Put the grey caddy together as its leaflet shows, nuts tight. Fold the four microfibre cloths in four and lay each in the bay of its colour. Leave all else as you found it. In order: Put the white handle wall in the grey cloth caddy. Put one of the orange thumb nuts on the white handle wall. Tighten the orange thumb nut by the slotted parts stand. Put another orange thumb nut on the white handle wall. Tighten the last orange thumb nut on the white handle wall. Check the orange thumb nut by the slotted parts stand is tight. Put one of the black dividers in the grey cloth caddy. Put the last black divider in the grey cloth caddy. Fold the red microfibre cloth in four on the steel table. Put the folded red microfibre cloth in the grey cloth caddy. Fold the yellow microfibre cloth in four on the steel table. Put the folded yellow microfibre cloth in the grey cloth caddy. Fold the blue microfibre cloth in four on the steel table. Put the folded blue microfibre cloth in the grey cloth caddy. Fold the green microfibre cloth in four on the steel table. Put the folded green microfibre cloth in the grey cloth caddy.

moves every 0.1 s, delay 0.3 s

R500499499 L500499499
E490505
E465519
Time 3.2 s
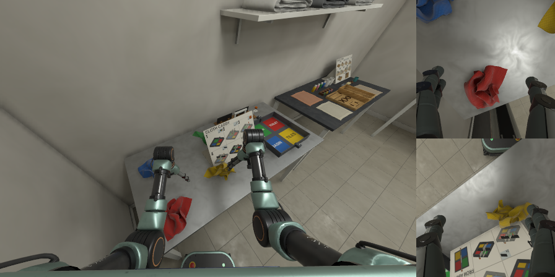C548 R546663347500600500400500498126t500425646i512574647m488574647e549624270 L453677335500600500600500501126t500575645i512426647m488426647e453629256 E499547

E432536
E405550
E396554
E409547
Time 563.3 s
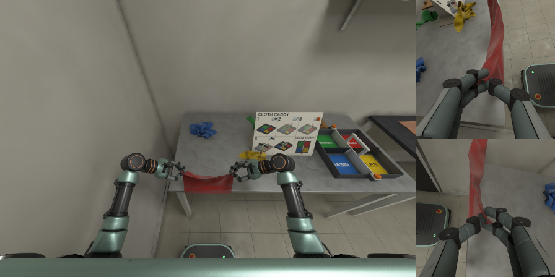C549 R531657332432571521500471596000t500494646i512506648m488501646e573631242 L467657333568571521500529404000t500502645i512498647m488499645e425631242 E500549

R500506532506500499500 L500506532506499500500
R500507531506500500500 L500508531506499500500
R500508530506500500500 L500508530506500500500
R501510530506501500500 L500509530506500500500
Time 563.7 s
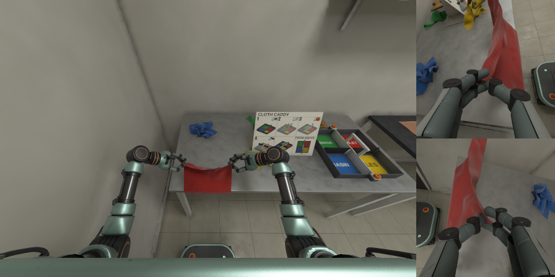C549 R531660346433569526500465594000t500494646i512506648m488501646e570630251 L468660346567569526500536407000t500502645i512498647m488499645e428630252 E500549

R500511530506501500500 L501510530506500500500
R500512529506500500500 L500512529506499500500
R500513528506500500500 L500513527506499500500
R501512523505501499500 L500512523505499501500
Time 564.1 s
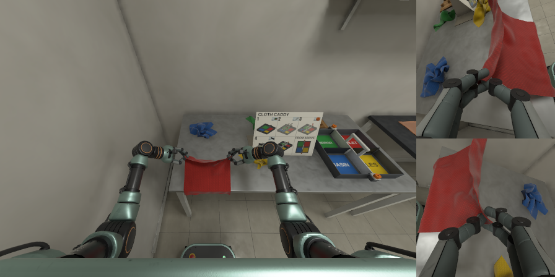C549 R531664359433567532500457591000t500494646i512506648m488501646e568628260 L468664359568567532499543410000t500502645i512498647m488499645e430627261 E500549

R500509516504501499500 L500508517504500501500
R500504508 L500504508
R500500502502500500500
L500499499
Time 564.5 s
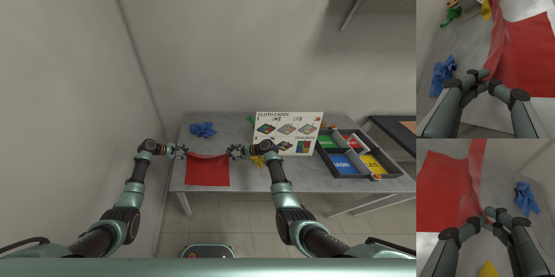C549 R531669368433565536500452588000t500494646i512506648m488501646e567625266 L468668368567565536500549413000t500502645i512498647m488499645e432625267 E500549

hold
hold
L500499499
hold
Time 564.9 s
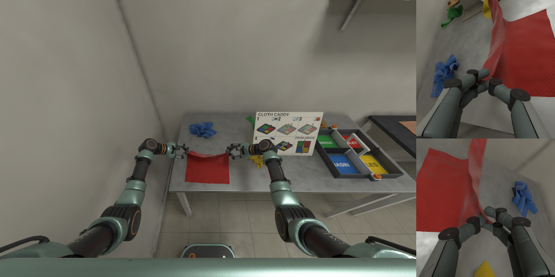C549 R531670370433564537500450587000t500494646i512506648m488501646e567624268 L468669370567564537499550413000t500502645i512498647m488499645e432624269 E500549

hold
R500498500
hold
hold
hold
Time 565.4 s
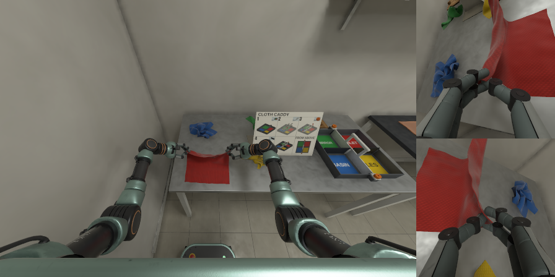C549 R531670370433564537500450587000t500494646i512506648m488501646e567624268 L468669370567564537500550413000t500502645i512498647m488499645e432624269 E500549

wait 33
R500504494502500500500 L499503495503500500500
R500508489505500500500 L498508491506500500500
R500513482508500500500 L497513485508500500500
R499514479509500500500 L497515483509499499500
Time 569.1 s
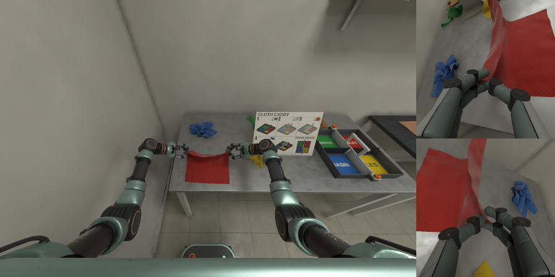C549 R531670370433564537500450587000t500494646i512506648m488501646e567624268 L468669370567564537500550413000t500502645i512498647m488499645e432624268 E500549

R499516476509501500500 L497516479509499499500
R500516475509500500500 L497517477509500500500
R500517475509500500500 L498517476509500500500
R500517476509500500500 L498517477509500500500
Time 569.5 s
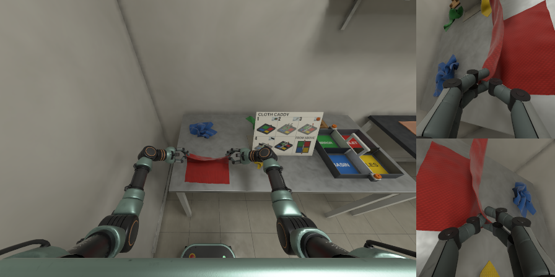C549 R531675363433560544500441581000t500494646i512506648m488501646e567629257 L467675365567559544500559419000t500502645i512498647m488499645e431628258 E500549

R500517476510500500500 L498517478510500500500
R500517476510500500500 L498517479510500500500
R500518477511500500500 L498518479510500500500
R500517478511500500500 L499517480510500500500
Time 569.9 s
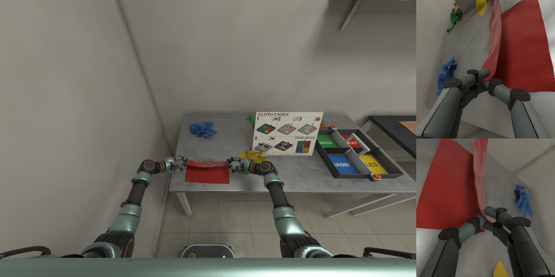C549 R531682354433554551500432573000t500494646i512506648m488501646e567632245 L466682356567554551500569428000t500502645i512498647m488499645e430631247 E500549

R500518477510500500500 L500517479510500500500
R500517477509500500500 L500517479510500499500
R500514480508500500500 L500515481508500500500
R500510485506500500500 L499512485506500500500
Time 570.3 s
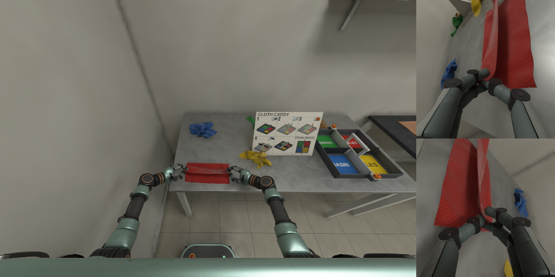C549 R531690345433546559500421562000t500494646i512507648m488501646e567633236 L465689348567546558500579438000t500502645i512498647m488499645e430632239 E500549

R500506491 L500506491504500500500
R500502496501500500500
hold
hold
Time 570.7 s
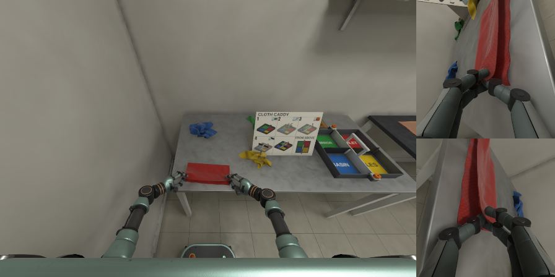C549 R531695338433540563500416554000t500494646i512507648m488501646e567633232 L465695341567539563500585447000t500502645i512498647m488499645e430632236 E500549

hold
hold
R500498499499500500500t500523487i500479490m500485492 L500498499499500500500t500482489i500517491
R500497499498500500500t500517491i500485492m500491494 L500497499497500500500t500488493i500511494m500507497
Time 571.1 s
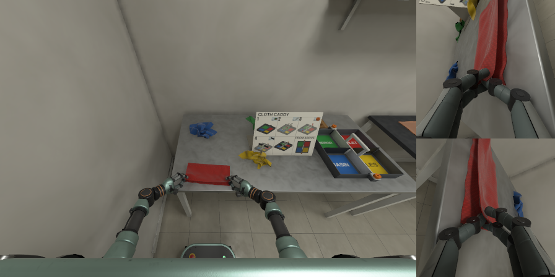C549 R531695338433540563500416554000t500494646i512507648m488501646e567633232 L465695341567539563500585448000t500502645i512498647m488499645e430632236 E500549

R500496498497500500500t500501497i500499497m500505499 L500497499496500500500t500503498i500497498m500495500
R500497498497500500500t500499499i500500498m500506500 L500497499496500501500t500505500i500496499m500495501
R500497498497500500500t500488500i500509499m500515501 L500497498497501501500t500515501i500486500m500487501
R500497498498500500500t500487500i500511499m500516501 L500496498497501500500t500518502i500483501m500488502
Rt500489500i500509500 Lt500517501i500484500
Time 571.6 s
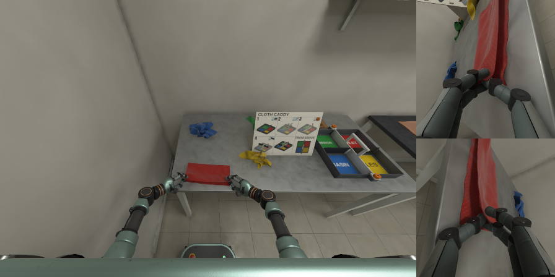C549 R531695337433542562500417556000t500494645i512508647m488503645e567633231 L465695341567541562500583444000t500503644i512498646m488497645e430632235 E500549

R500499498499500500500t500497500i500504500m500504500 Lt500505500i500494500
Ri500500501m500499500 Lt500498500i500501500
hold
Rt500501500i500499500
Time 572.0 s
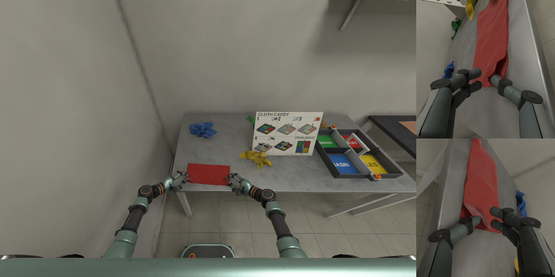C549 R531694337433543561500419558019t500481645i512516646m488518646e567633231 L465694341567544560500581441020t500521645i512481646m488485647e430632235 E500549

hold
L500499500
hold
hold
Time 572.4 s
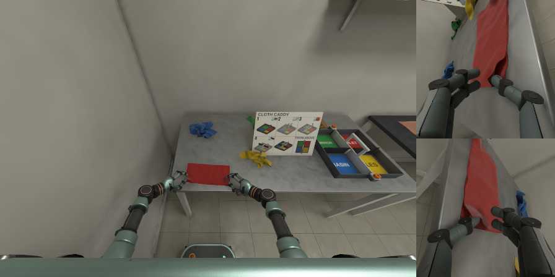C549 R531694337433544560500419559017t500482645i512516647m488516646e567633230 L465694341567544560500581441016t500517645i512484646m488484647e430632235 E500549

hold
R507498496498500500500t500498500i500502500m500502500 L493498495497500500500t500502500i500498500m500498500
R514496493495500500500 L487496491494499500500
R516492492492500499500i500502500 L484492491492499501500m500498500
R513487494490500499500 L488488493491499501500
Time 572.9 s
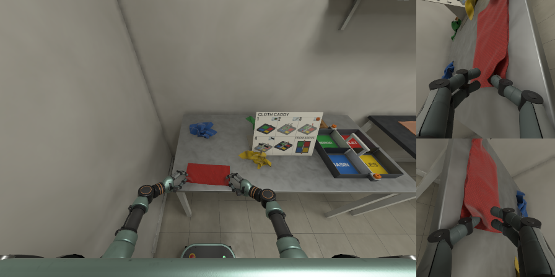C549 R531694337433544560500419559016t500483645i512516647m488516646e568633230 L465694341567544559500581441016t500517645i512484646m488484647e429632235 E500549

R509484497489501499500 L491484496490499501500
R506483499489502499500 L494483498489498501500
R504485499491501499500 L496485500491499501500
R503487499494501499500 L498488500493499501500
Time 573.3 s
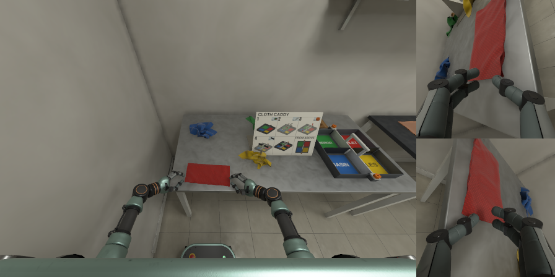C549 R537691334434551555500427568020t500481645i512518647m488518646e573632228 L459691338566551555500573432020t500519645i512482646m488482647e424632232 E500549

R501492499497500499500 L499492499
hold
R500499500500500500500
hold
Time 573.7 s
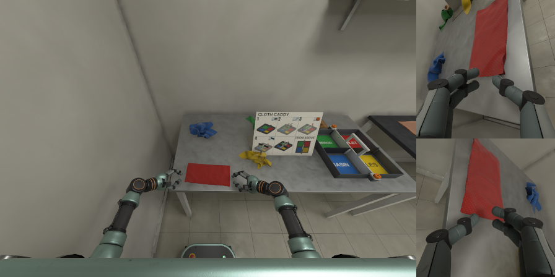C549 R538685334436558550500435576020t500481645i512518647m488518646e575631228 L458686338564559549500564424020t500519645i512482646m488482647e423631232 E500549

R499499501499500500500t500495500i500505500m500505500 L502500500499500500500t500504500i500496500m500495500
R494500509496500501500t500494500i500506500m500506500 L508500503496500501500t500506500i500494500m500494500
R488501519493499502500 L516500505493500501500
R483502529489499502500 L524501509489499502500
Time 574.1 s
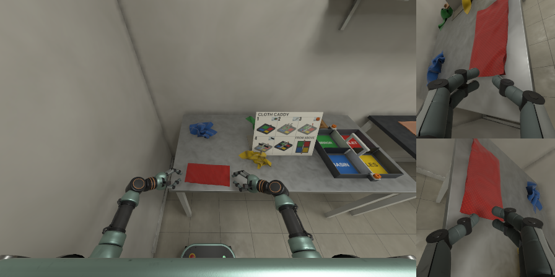C549 R538685334436559549500436576020t500481645i512518647m488518646e574632228 L457685337564559549500564423020t500519645i512482646m488482647e423631232 E500549

R480503536486499502500 L529502510487499503500
R479503538485499503500 L531502511486499503500
R478503537486499503500 L531503510486499503500
R478505535487499502500 L530504510487499502500
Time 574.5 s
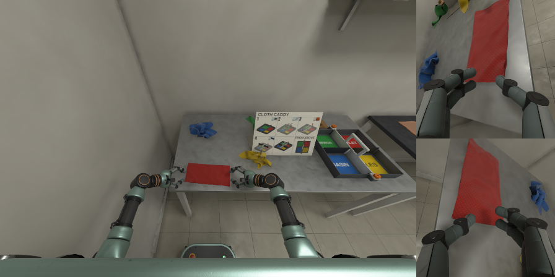C549 R534686341434562543500443582031t500475645i512523647m488524646e570632239 L463686340563564544500557418031t500525645i512477646m488477647e428632236 E500549

R479507532489499501500 L529507510489499502500
R482511524 L523512509493499502500
R486513515498500500500 L516514506
R492509506 L508510502
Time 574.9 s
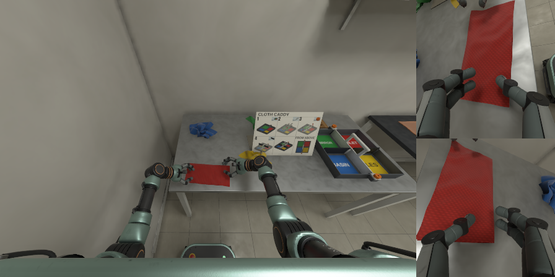C549 R524689358431567528501462593032t500475645i512524647m488524647e562625268 L477688344560574530499538408032t500525645i512476646m488476647e443631249 E500549

hold
R500499498
hold
R500500499
